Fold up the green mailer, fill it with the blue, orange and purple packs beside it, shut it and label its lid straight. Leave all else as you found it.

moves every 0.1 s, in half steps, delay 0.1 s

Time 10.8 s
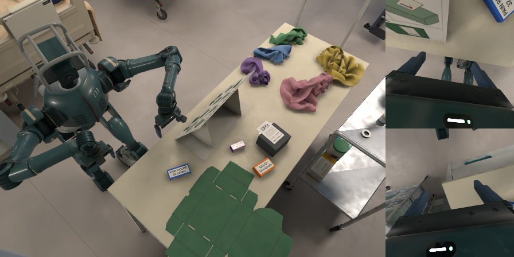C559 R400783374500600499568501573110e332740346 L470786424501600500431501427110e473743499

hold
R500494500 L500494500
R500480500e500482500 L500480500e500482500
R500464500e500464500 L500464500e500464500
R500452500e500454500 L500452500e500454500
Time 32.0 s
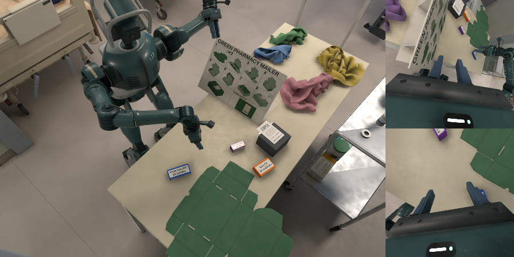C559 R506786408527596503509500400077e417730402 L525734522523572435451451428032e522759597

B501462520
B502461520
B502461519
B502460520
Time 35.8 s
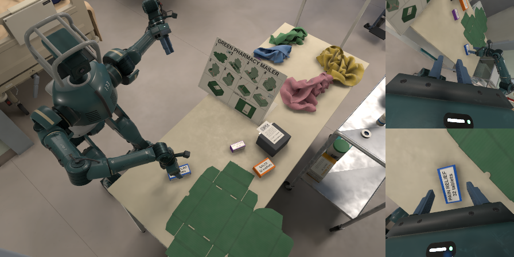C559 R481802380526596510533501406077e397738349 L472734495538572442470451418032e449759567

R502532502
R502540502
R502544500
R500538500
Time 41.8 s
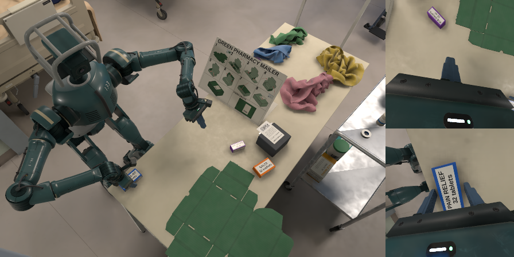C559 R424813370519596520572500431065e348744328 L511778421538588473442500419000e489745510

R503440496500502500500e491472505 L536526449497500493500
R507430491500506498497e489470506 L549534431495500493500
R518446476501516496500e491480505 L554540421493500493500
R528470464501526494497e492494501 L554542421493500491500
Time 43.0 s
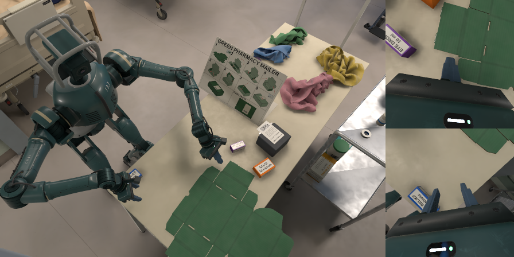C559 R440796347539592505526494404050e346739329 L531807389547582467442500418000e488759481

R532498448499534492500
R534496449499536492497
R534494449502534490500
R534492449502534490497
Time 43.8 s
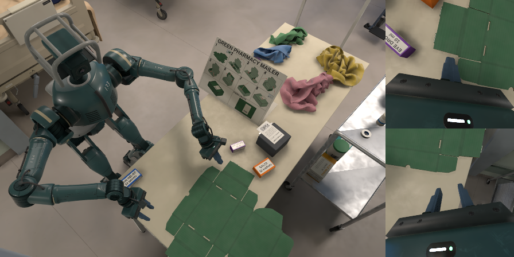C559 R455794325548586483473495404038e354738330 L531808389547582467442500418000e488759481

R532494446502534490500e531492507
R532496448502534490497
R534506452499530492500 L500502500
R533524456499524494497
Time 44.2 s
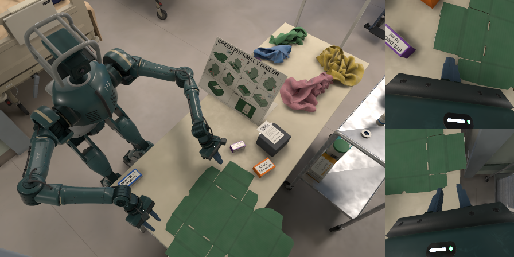C559 R462793314548583471450499413032e360737331 L531808389547582467442500418000e488759481

R536548465501516496500
R536566473500508498497
R529562482
R520544489498500500497
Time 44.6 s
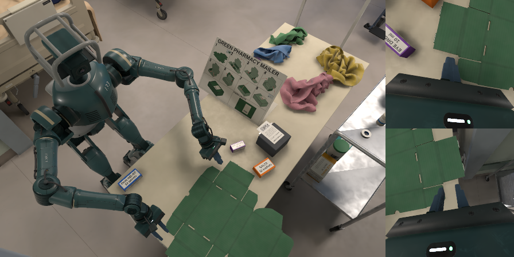C559 R469804306546582467441500419026e370742333 L531808389547582467442500418000e488759481

R509520495
R502506500500498500497
hold
R500500500500500500497
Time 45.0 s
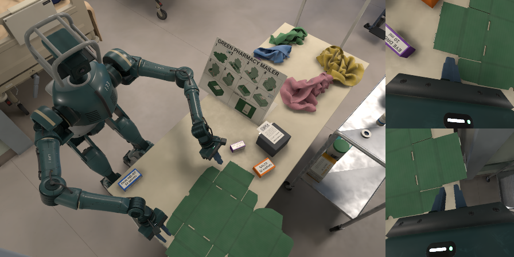C559 R471808306546582467442500419020e374745333 L531808389547582467442500418000e488759481

hold
R500500500500500500497
hold
R500500500500500500497
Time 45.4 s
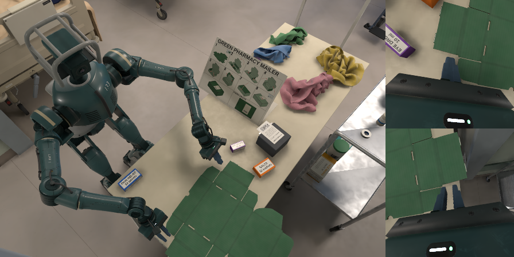C559 R471808306546582467442500419014e374745333 L531808389547582467442500418000e488759481

hold
R500500500500500500497
hold
R500500500500500500497
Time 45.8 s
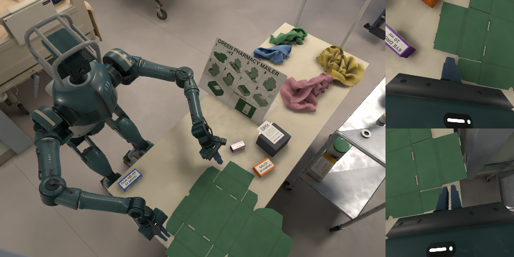C559 R471808305546582467442500419007e373745333 L531808389547582467442500418000e488759481

hold
R500504500 L500504498
R504518501 L499514494
R506530503500500498500 L498524488
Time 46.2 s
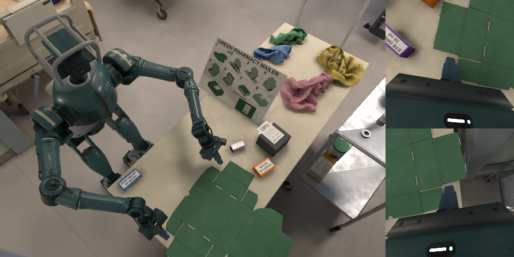C559 R471809305546582467442500419000e374745333 L531808389547582467442500418000e488760481

R507532507 L498528488
R506526511 L494524487
R510512514 L488516486
R512506516 L488508484
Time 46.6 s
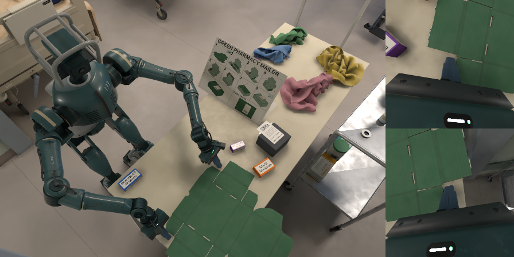C559 R473814307547582466442500419000e375748334 L530813387547582467442500418000e487762478

L490508484
R505504507 L492506489
R503496505 L495498491
R501490508 L493492495
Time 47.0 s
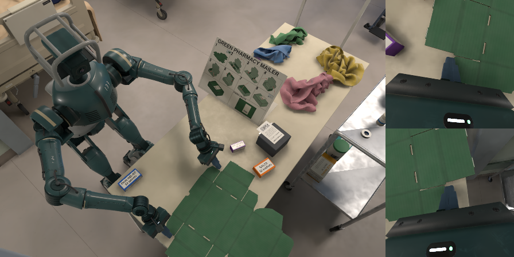C559 R474814309547582466441500419000e377748334 L529813385548582468443501418000e487762476

R492488515 L483490504
R480492527e481484493 L471492518
R463498543e465480489 L455498532
R451500553e457480487 L445500544498502502500
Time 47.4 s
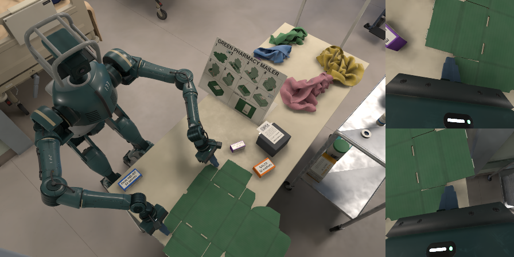C559 R470813312547582466441500419000e374746333 L526812389548582468443501418000e488762479

R444500560 L438498549e509494558
R444500560 L436498551e507492560
R444500560 L436500551e504498553
R446502563 L438502551e502502553
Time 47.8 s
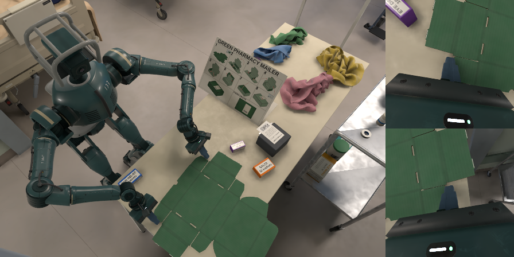C559 R458813323547581466441500419000e364742331 L514812400548582467442501418000e490760492

R450498565502500500500 L443498554e500496553
R453500570 L445500558
R459500573 L451498559
R465500568 L457500556
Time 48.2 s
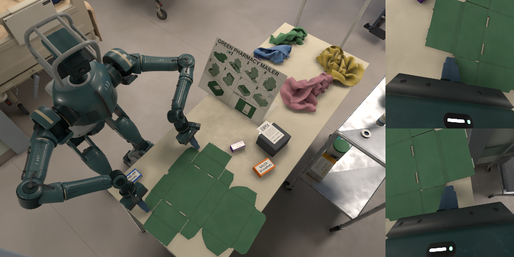C559 R447813337546582465441500419000e357742329 L503812413548582468443501418000e490760504

R475500555502498500500 L467500544
R486500538 L478500527
R495500521 L486500510
R500500510
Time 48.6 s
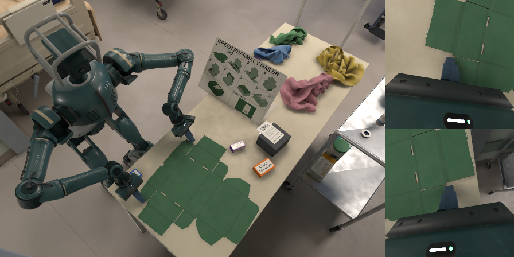C559 R442813346546582465441499419000e356742329 L498812422548582468443501418000e488761513

hold
hold
R503486509 L495486491498504502500
R504472511502500498500 L496474489
R508466515 L492466487
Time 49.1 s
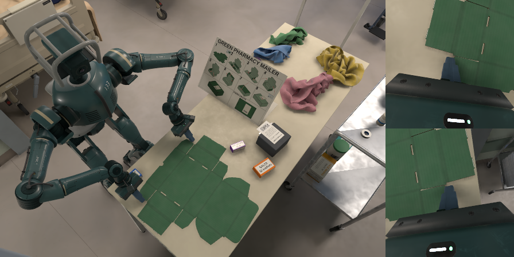C559 R442812346546582465441499419000e356742329 L498811422547582468442501418000e488760513

R510468516 L488468484
R511470518e513478508 L485470481e507480483
R511474518 L485474481
R505486507 L493488493
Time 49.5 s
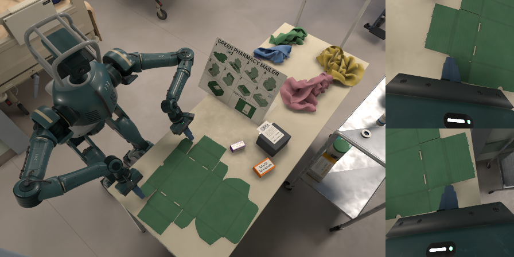C559 R443805348546582465440499420000e357738330 L497804420547582467442501419000e489757511

R493504493 L505504507
R485522480 L515522520
R482534475 L518534525
R490538484 L510540516
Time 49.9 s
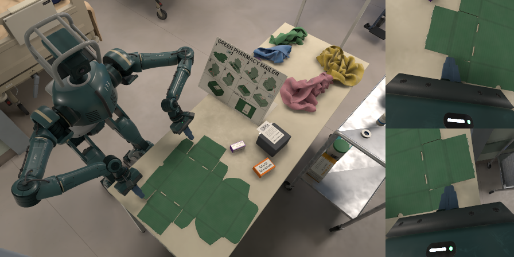C559 R442805347546582466441500419000e355738330 L497804421547582466441500419000e489757513

R502532500 L498532500
R510510512500500498500 L490510486
R513486520505500497500 L485486480495500503500
R515474522511500492500 L485474478489500508500
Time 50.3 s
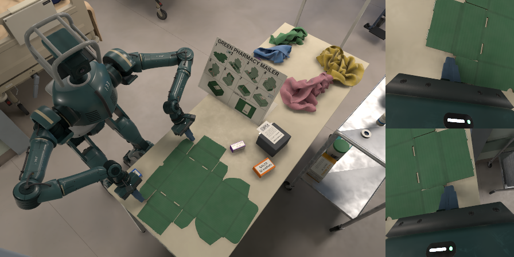C559 R442811346547582466441501419000e355742329 L498811422546582466441500419000e488760514

R518474527518498487500 L482474475480502513500
R520480529525498482500e476504496 L478480470473502518500
R521486534530498478500e474508496 L477486468470502522500
R525494536532496478500 L475494466470504524500
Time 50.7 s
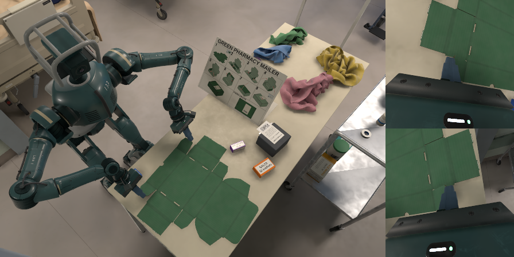C559 R444805349554580474441514421000e351741329 L496804419541580457443486419000e488759516

R524494528529498480500 L482494469470502522500
R522490530527500480500 L478490470473500520500
R523494534525500482500 L477494468477500517500
R532504541 L470506457484500510500e506510477
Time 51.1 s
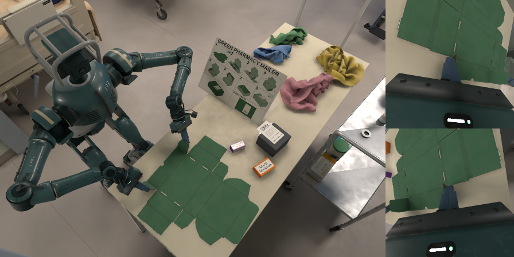C559 R449804356566575492446539426000e348745328 L490803412527575440446460426000e487762519

R537518548505500497500e554506502 L465518450
R534534546 L468534455
R525548534 L475546466
R515544522 L483544479
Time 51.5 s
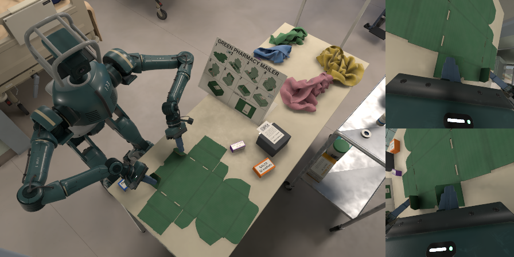C559 R457808367569572497448547429000e359750329 L483807402524572435448453429000e488767510

R506528511 L492530489
R501502506500498502500 L495502495502502498500
R501480506497498506500e508476503 L494480497506502499500
R499444504495498507500e503450505 L496444497509500497500
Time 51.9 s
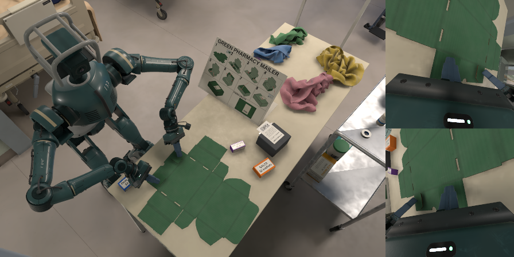C559 R458812368569572496448546428000e361751329 L482811400525572435448454428000e488769508

R499416496491500507500e501438508 L504416501509500493500
R503420478487500508500 L522420503514500490500
R511442457484500512500 L546440503516500490500
R521464430484500514500 L574466503518500489500
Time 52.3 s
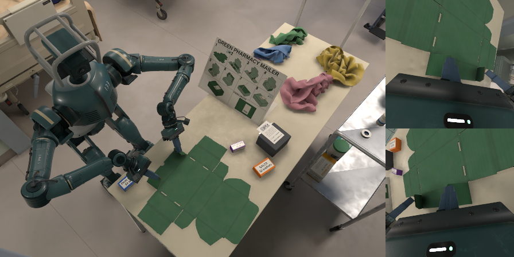C559 R458798367565575491446538425000e362740331 L483797400529576441445462425000e490760504

R528484411482500513500 L592486504518500487500
R531498404482500513500e515488506 L599500501518500487500e500480486
R533508406482500511500e523494508 L599508499518500487500
R536520410484500510500e529506506 L598520495516500488500
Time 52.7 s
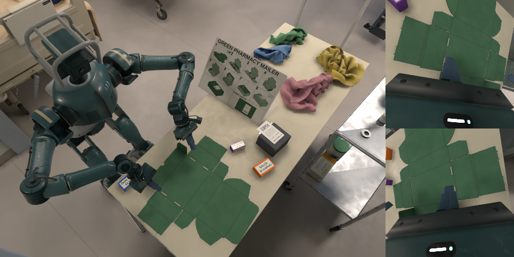C559 R463793349557580481442522421000e364736332 L501793400535580451443478421000e490755502

R540532413487500508500e537514508 L595532490512500490500
R541538415489500508500 L593540488509500491500
R541538419489500506500 L591542488511500492500
R541540419489502506500 L591542488511500492500
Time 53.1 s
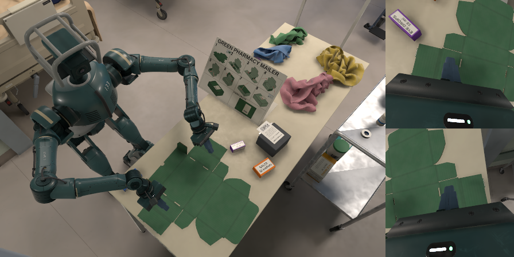C559 R472799330551582473442510419000e371738334 L522798398541581459441490420000e490755495

R540538423489502506500 L583540486509500493500
R531530440491500505500 L566532490507500493500
R520520461493500503500 L546522493
R509510481 L521510497
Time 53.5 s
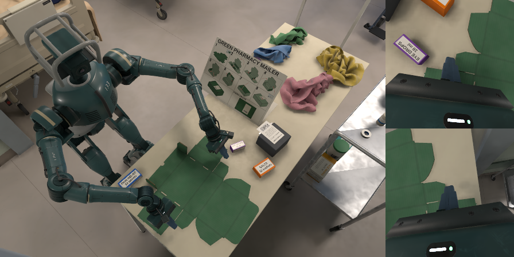C559 R480807315547582467441501419000e381745337 L540806395545582466441499419000e489759485

L506504499500500498500
R502500500 L500500500
hold
hold
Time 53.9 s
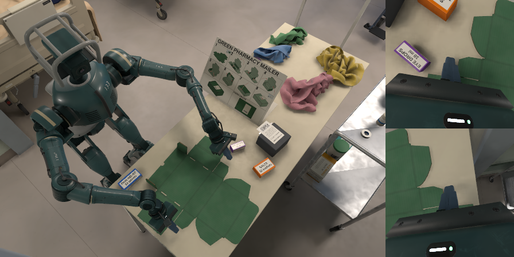C559 R481808312546582466441500419000e383746337 L542807395546582466441500420000e489760483

R502514500 L501512492
R504528501500502500500 L500524484500502500500
R506536503 L499530482
R507528507500502500500 L494528487
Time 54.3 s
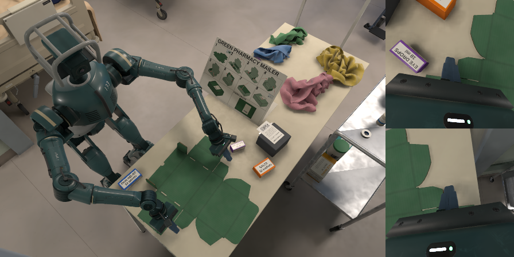C559 R481811312546582466440500420000e384748338 L542810393546582466440500420000e488761482

R508518513 L490516486e498500486
R512506516e513498508 L488506484
R512506516 L488506484
R508504511 L493504491
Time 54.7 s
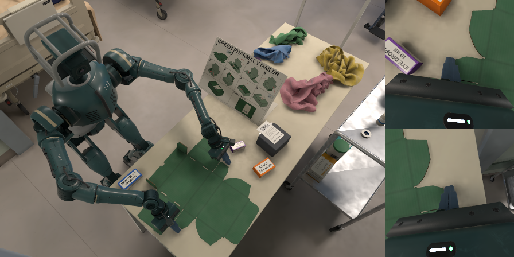C559 R483814314546582465439499421000e386749339 L541813391547581466440501420000e487761479

R505490507 L497490495500500502500
R507474509 L495474493
R508460513 L492462489
R509460518 L486460484
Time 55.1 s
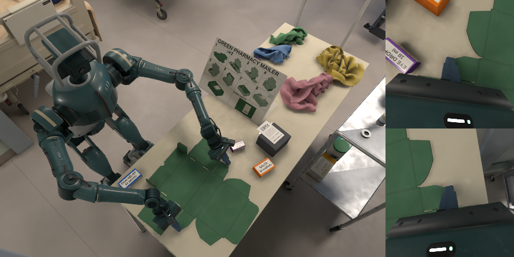C559 R484811315545582465439499421000e386746339 L541810390546582466441501420000e487759478

R515462520 L485462480
R515468520 L485468480
R507484509 L493484491
R495502493 L505504507
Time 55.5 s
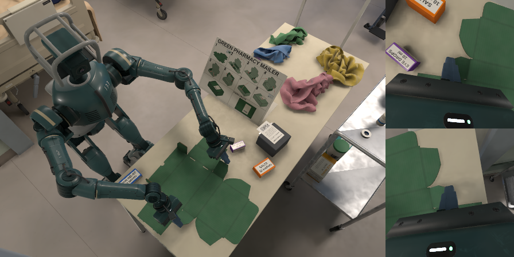C559 R485804317545582464439499421000e387744340 L539803387547582466441501420000e487757477

R485522480 L515522520
R482532475 L518532525
R490538484 L512536514
R502534500 L500534498
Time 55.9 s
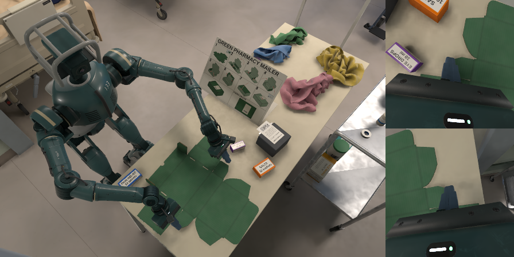C559 R483808314546582465440500420000e385746339 L541806390546582466440500420000e488759479

R510510514502500498500 L490512486498500502500
R513486520505500497500 L485486481495500503500
R515472522511500492500 L483472479489500508500
R518474527518498487500 L480474475482502513500
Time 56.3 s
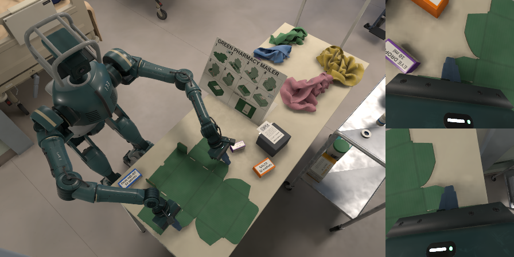C559 R484810315546582466439502421000e386747339 L540809389545582465441498420000e487760479

R522482530525498482500 L478482470475502518500
R523488534528498478500 L477488468472502522500
R525496536530498478500 L473494464472502522500
R524494528530498478500 L478494468473500520500e500514510
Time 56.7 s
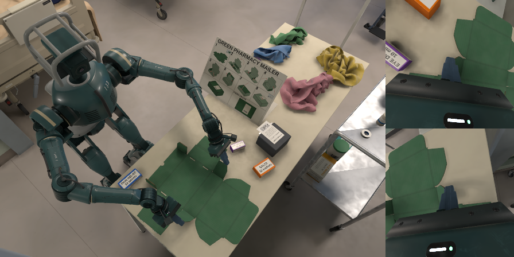C559 R487805321557580479441521422000e383748337 L536803385535580451442478422000e488761481

R522490528527500480500e493516495 L478490470471500520500e500516510
R523494532523500483500 L477496468475500518500e497518504
R532506541514500490500 L470506459486500510500e494512483
R535520548 L463518450495500503500
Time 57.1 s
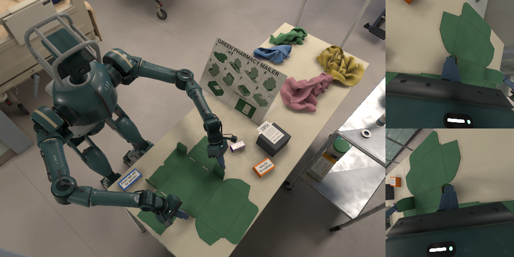C559 R493803328568573495446546429000e383753337 L531802377523573435447454429000e487765481

R534534546 L466536454
R527548536 L475548466
R517546523 L483544479
R509530509 L492530489
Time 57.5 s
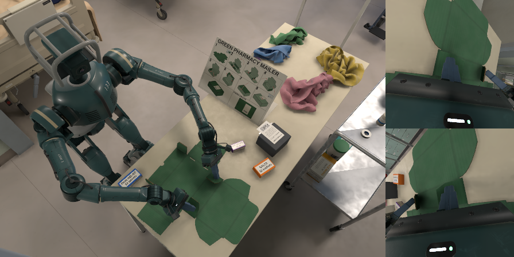C559 R499810336569572496447547430000e388755340 L525808369523572435447453429000e485768475

R503500505 L497500495502502498500
R501480504497498504500 L497478495504502499500
R501444504493498507500 L499442496507502497500
R498416500489500508500 L500412502511500494500e503446490
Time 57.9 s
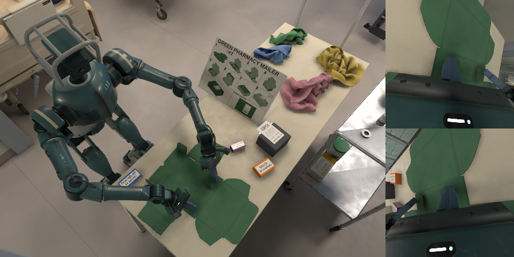C559 R500811337568573495446545429000e389755341 L524809367524573436446455429000e485768474

R494418497488500510500 L489420506517500493500e502438486
R491440493489498517536 L474444508521502493540
R488470488488498525500 L458476512527504496540
R484490487486498528500 L447496518533504497540
